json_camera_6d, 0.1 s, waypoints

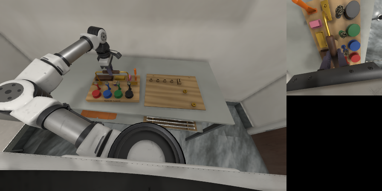R -212 -154 629, 1 56 83, 0 83 -56, 21. Base. Head 4 56. Camera 598, 0 -56 -83
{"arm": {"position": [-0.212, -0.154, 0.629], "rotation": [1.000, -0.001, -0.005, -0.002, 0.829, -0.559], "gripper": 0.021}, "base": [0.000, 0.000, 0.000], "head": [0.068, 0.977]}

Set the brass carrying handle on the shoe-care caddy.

{"arm": {"position": [-0.212, -0.150, 0.636], "rotation": [1.000, 0.006, -0.010, -0.011, 0.829, -0.559], "gripper": 0.015}, "base": [0.000, 0.000, 0.000], "head": [0.062, 0.975]}
